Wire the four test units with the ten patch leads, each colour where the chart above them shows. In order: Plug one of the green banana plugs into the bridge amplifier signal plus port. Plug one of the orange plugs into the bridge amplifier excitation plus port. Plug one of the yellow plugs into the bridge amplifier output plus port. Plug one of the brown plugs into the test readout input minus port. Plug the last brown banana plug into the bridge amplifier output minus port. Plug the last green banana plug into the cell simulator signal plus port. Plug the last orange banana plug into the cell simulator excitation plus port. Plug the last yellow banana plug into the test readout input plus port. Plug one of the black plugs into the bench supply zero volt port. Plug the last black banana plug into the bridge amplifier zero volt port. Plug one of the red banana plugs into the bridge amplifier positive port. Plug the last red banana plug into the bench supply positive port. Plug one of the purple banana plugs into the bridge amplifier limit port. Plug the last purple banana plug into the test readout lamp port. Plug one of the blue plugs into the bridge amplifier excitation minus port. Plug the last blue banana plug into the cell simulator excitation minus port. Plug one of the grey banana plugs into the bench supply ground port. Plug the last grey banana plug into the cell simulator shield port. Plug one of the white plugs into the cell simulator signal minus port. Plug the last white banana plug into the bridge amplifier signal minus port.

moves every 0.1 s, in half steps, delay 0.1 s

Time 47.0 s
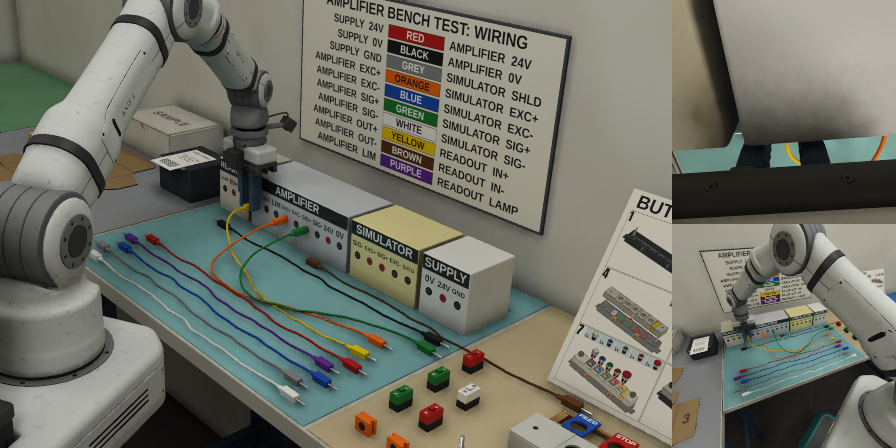C523 R465668644500600500566500425020e440559569

R491470491500498500500
R496464482497490499500
R504470474497482497500
R512480468496472495500
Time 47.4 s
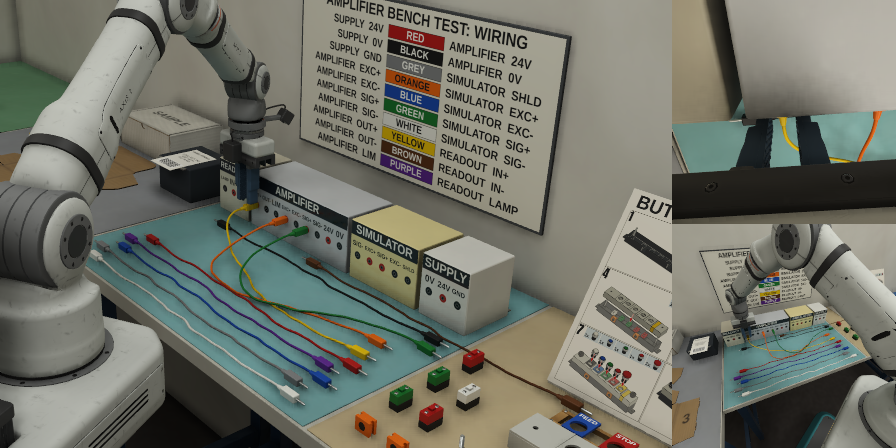C523 R464662641501600499570499428020e438554565

R519486465495466494500
R521492464494464492500
R524496465494464492500
R524498467496464491500
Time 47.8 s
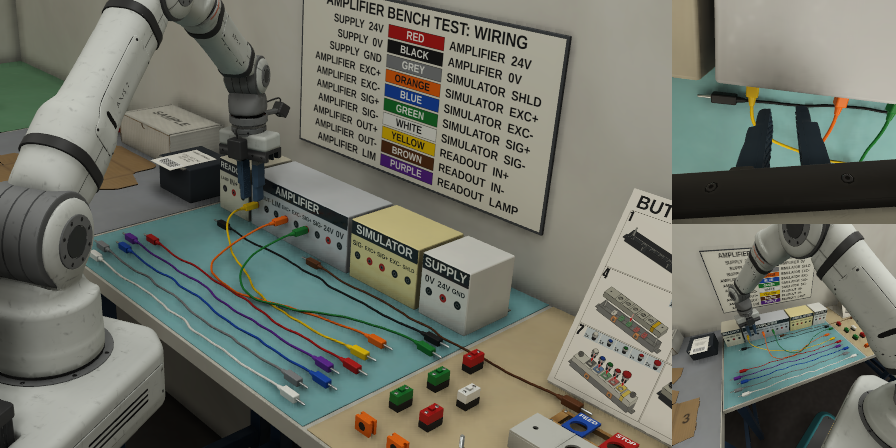C523 R468659634506600496585493448020e438549561

R524498467497464493500
R523500468497464493500
R523500468496464491500
R523500468498464490500
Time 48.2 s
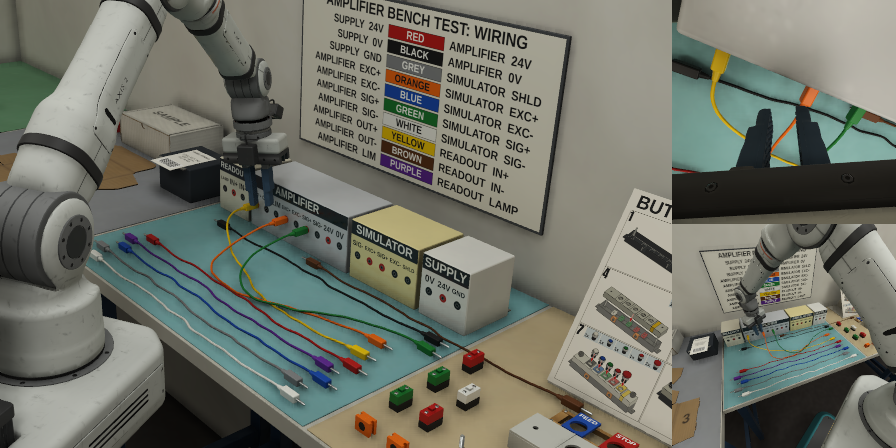C523 R473659626513599496595486473020e439545558

R523498468500466491500
R524498467500466491500
R523500469498464492500
R523500469500464491500
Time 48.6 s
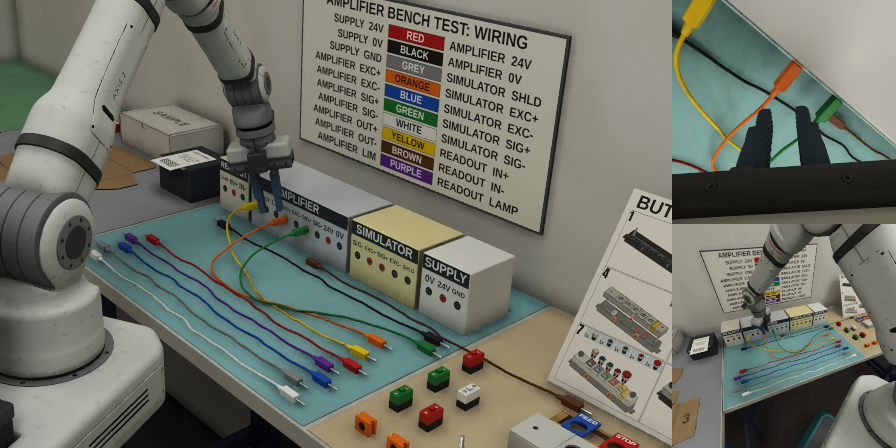C523 R478659619521598500598479500020e439541553

R524502471502464490500
R523502469502464490500
R524504471500464491500
R524506471503464492500
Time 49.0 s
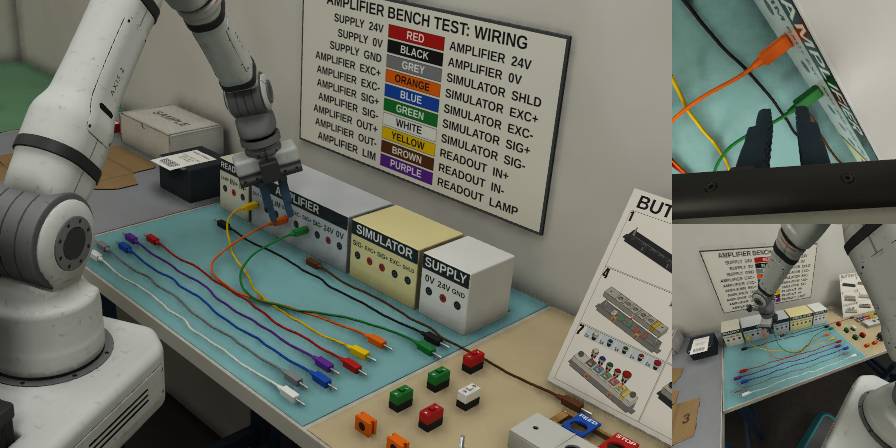C523 R483660613526596508592473526020e440537547

R522508472503464492500
R523510474503466492500
R524512476506466493500
R525516478506468493500
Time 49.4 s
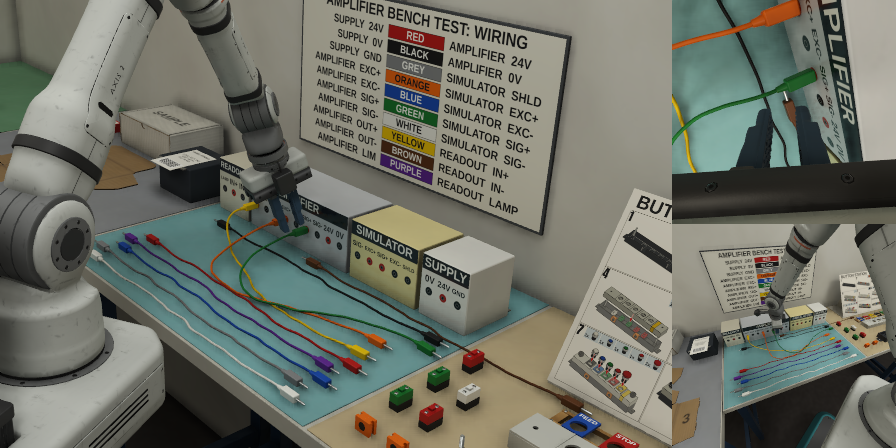C523 R488662607529594517580467549020e443535543

R523520478504472494500
R518522483501484497500
R517520488
R510512493
